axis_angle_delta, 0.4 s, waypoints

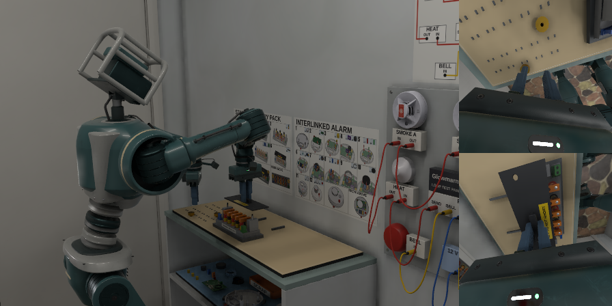R 475 5 130, 0 0 -100, -100 0 0, 11. L 388 240 82, 1 -1 -100, -54 -84 0, 31. Base. Camera -473 -1561 646, 48 85 -19, 87 -50 -3

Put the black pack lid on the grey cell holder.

right position: -3.8 0.1 -0.5; rotation: 0.01 1.00 -0.02 0.4; gripper: 0.0
left position: -0.5 3.0 -2.8; rotation: 0.02 0.04 1.00 11.9
base: 0.0 0.0 0.0
